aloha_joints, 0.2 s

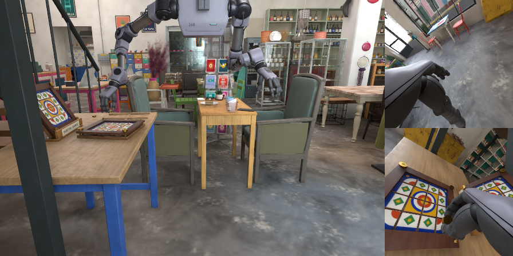R joints -61 54 96 -36 -23 116, 180 -543 885, 0 -1 -100, 85 -52 0, 19, tips 15 29 124, 22 62 125, 5 64 125, -12 43 55, -28 39 51. L joints -33 -1 133 -19 -67 32, 280 319 983, 0 0 -100, -86 -50 0, 96, tips 15 12 123, 26 -105 124, 5 -106 125, -16 -106 122, -40 -102 103. Torso joints 619. Base. Camera 1579 -94 1162, -96 2 -27, 2 100 -1
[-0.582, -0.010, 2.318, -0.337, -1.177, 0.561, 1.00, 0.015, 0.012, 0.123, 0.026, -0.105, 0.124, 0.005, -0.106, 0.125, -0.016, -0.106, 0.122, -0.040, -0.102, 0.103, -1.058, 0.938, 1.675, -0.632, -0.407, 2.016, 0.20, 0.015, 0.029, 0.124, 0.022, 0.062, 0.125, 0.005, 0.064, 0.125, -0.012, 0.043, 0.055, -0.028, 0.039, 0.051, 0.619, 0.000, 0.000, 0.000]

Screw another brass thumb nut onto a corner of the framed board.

[-0.581, -0.012, 2.318, -0.338, -1.176, 0.559, 1.00, 0.015, 0.012, 0.123, 0.026, -0.105, 0.124, 0.005, -0.106, 0.125, -0.016, -0.106, 0.122, -0.040, -0.102, 0.103, -1.020, 0.852, 1.744, -0.612, -0.297, 1.676, 0.04, 0.016, 0.043, 0.120, 0.022, 0.056, 0.123, 0.005, 0.057, 0.123, -0.012, 0.043, 0.055, -0.027, 0.039, 0.051, 0.619, 0.000, 0.000, 0.000]
